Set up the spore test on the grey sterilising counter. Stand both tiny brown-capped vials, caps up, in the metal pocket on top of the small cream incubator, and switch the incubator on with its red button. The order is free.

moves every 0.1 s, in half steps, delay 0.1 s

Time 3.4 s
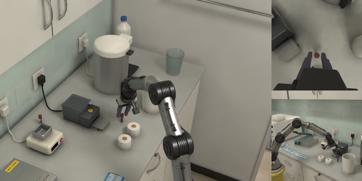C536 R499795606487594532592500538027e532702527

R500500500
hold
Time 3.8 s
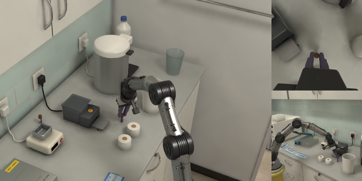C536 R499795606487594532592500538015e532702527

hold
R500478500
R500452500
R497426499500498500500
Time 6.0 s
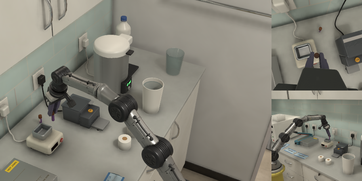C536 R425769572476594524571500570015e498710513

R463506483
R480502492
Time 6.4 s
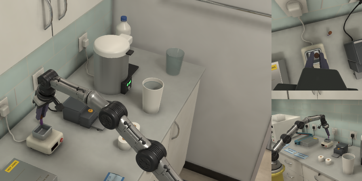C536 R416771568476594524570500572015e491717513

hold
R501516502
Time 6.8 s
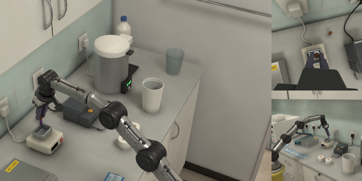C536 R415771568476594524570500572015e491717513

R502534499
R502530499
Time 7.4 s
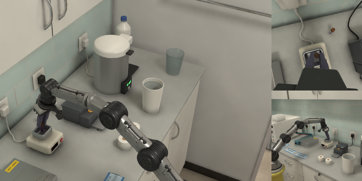C536 R416781568475594524570500572015e492717513

hold
R500502500500500500512
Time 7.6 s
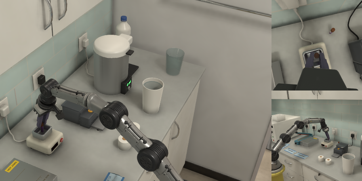C536 R416781568475594524570500572015e492717513

hold
hold
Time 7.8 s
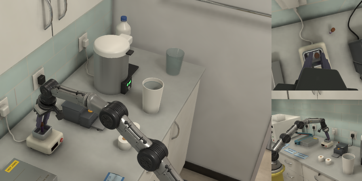C536 R416781568476594524570500572027e492717513

hold
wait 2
R503480497500498500500
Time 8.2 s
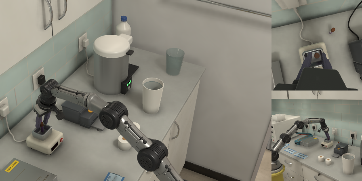C536 R416781568475594524570500572027e492717513

R507460496500496500500
R504452513503486503500
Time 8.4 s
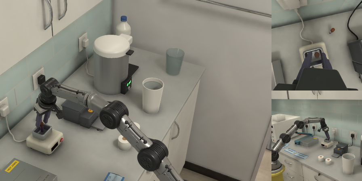C536 R416778568475594524569500572027e492716512

R501462534504476505500
R494484551508474510500
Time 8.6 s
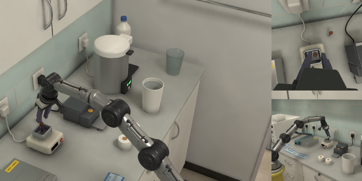C536 R417773570472593523564500577027e494715513

R488508563512476517500
R483528569517488524500
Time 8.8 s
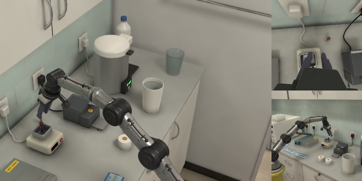C536 R416772576465591523556500583027e495716516

R485542568517502526500
R488550559517506524500
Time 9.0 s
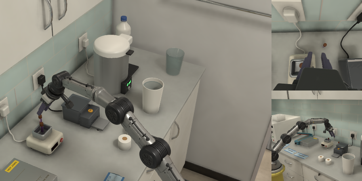C536 R414776584456586528554500584027e497717519

R493554547513506521500
R496546531509504514500
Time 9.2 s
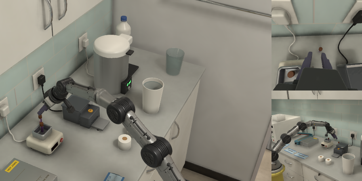C536 R413780589451581532555500583027e498718521

R498530520
R499516511501502502500
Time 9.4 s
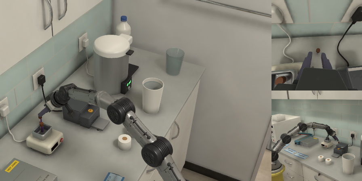C536 R412786593447577536556500583027e498720522

hold
hold
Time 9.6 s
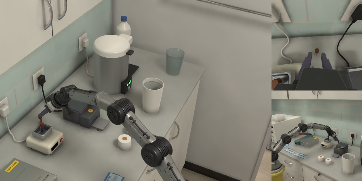C536 R412788594447577537557500582027e498721523

hold
R491512505
R484524510
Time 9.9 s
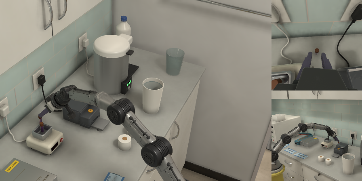C536 R412788594447576537557500582027e498721523

R483528512
R482524515
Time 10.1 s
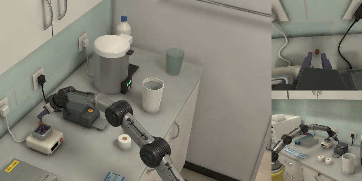C536 R410791595447577536557500582027e496724524

R485522511
R490516508
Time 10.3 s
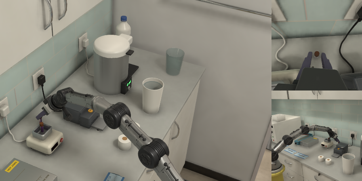C536 R408794597447577536557500582027e494728526

R495508504
hold
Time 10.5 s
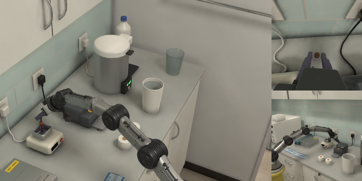C536 R407795598447577536557500582027e493731527

hold
R500500500500500500485
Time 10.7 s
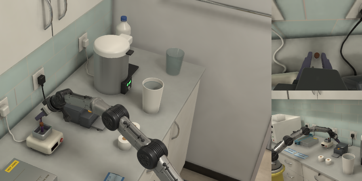C536 R407795598447577537557500582027e493731527

hold
hold
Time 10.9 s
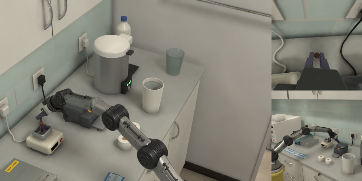C536 R407795598447577537557500582015e493731527

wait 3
R500478500
R500452500
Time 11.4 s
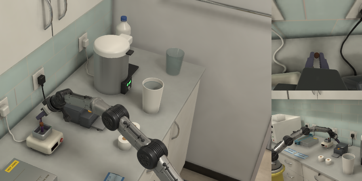C536 R407795598447577537557500582015e493731527

R502424499
R503410495
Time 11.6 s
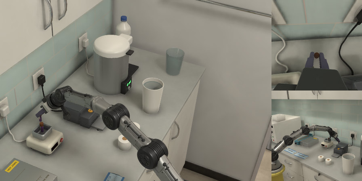C536 R407790598447577537557500582015e494729526

R504402482500498500500
R508412461
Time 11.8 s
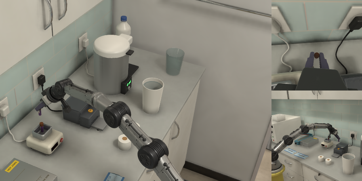C536 R408780597447576537557500582015e495726525

R517438437500508500500
R523470418499520498500
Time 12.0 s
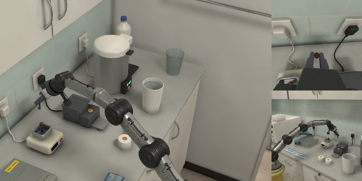C536 R408770593447576536556500583015e497720522

R522490416500528500500
R522500423500534500500
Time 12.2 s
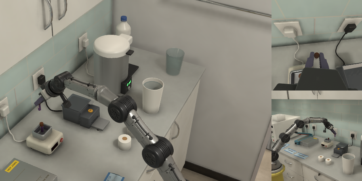C536 R411766584450577540562500578015e500710514

R521506425499532498500
R520506428500526500500
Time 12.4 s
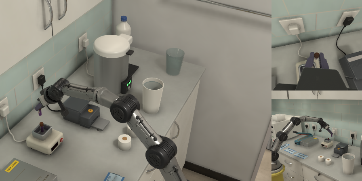C536 R414766576455576546572500570015e501704507

R516508442498516501500
R510506461
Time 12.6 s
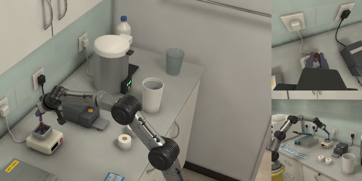C536 R416767567460576551578500562015e502701500

R506504481
R503502495
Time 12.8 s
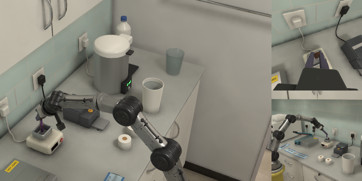C536 R417767563461576551580500560015e503699498

hold
hold
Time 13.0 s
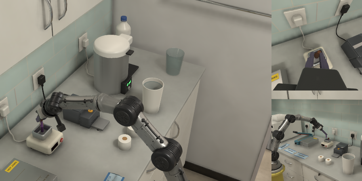C536 R417768562461577551580500560015e504699497

R500520500
R500540500
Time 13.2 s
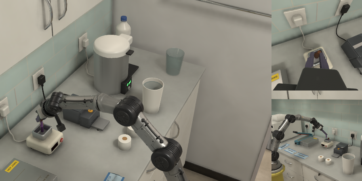C536 R417768562461577551580500560015e504699497

R500548500
R500546500
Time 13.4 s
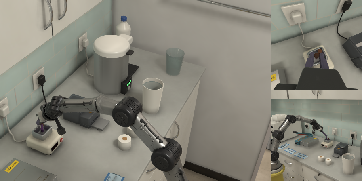C536 R417773562461577551580500560015e503700498

R500538500
R500526500
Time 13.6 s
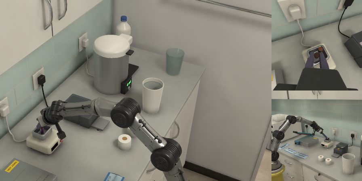C536 R417778562461577551580500560015e502702498

R500512500
hold
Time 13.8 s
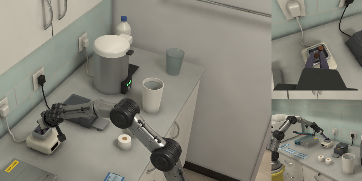C536 R417780562461577551580500560015e501703499

R500502500
hold
R500502500500500500512
hold
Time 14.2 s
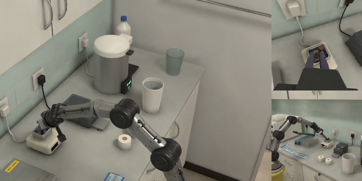C536 R417781562461577551580500560015e501703499

hold
hold
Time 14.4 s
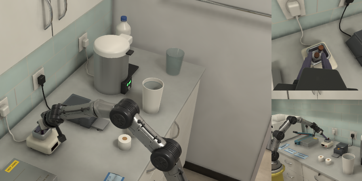C536 R417781562461577551580500560027e501703499

hold
hold
R509486489e508480493
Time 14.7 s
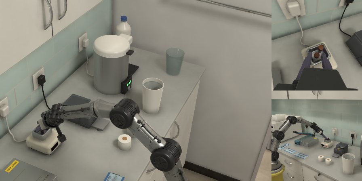C536 R417781562461577551580500560027e501703499

R522474478499498498500
R544478481496490495500
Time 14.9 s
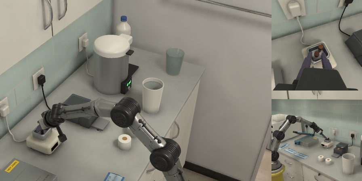C536 R419779560461577551580500560027e502701498

R564488489491484492492
R568500500488478489500
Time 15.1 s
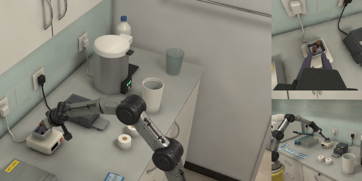C536 R425777558460579548577500564027e506697497

R562512509487474486487
R554522511486472484500
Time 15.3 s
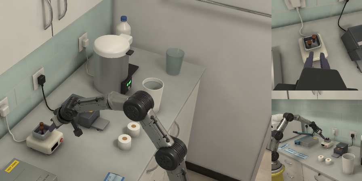C536 R432777559460582540571500571013e511694498

R546528510486472484496
R534540507489472485500
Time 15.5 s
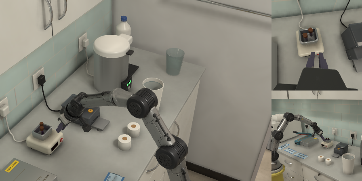C536 R438780560461587531563500578006e514693500

R525550506490472484495
R512558504490474484500
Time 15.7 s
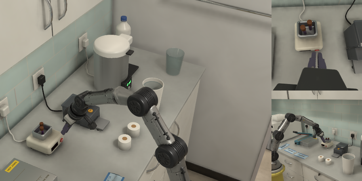C536 R441785561463590524554500584000e514694504

R501560502493478485500
R499550503497488491500
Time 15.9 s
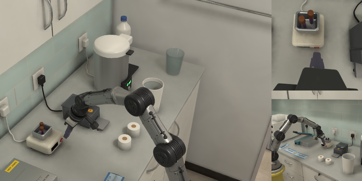C536 R442791561467593517546500589000e512697508

R496534501499494496500
R498518501
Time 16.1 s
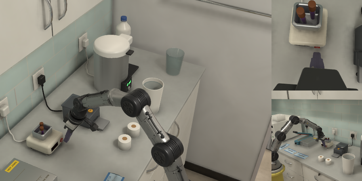C536 R442795561469594515543500590000e510701510

hold
hold
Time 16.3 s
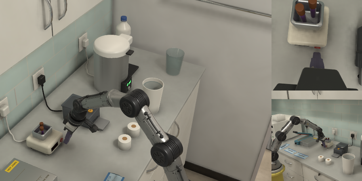C536 R442798561469594514542500591000e509702511

hold
R492500503
R485500507
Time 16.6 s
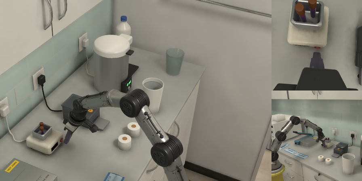C536 R441798562469594515542500591000e509702511

R484500508
R487500504
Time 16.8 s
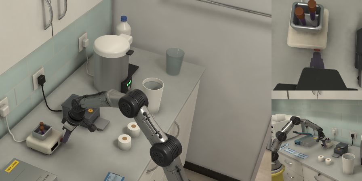C536 R440798562469594515542500591000e508703512

R492498503
hold
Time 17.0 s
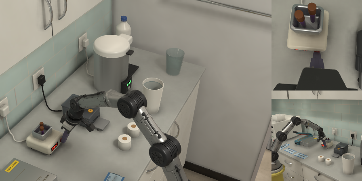C536 R439798563469594514542500591000e507704512

hold
R515496495
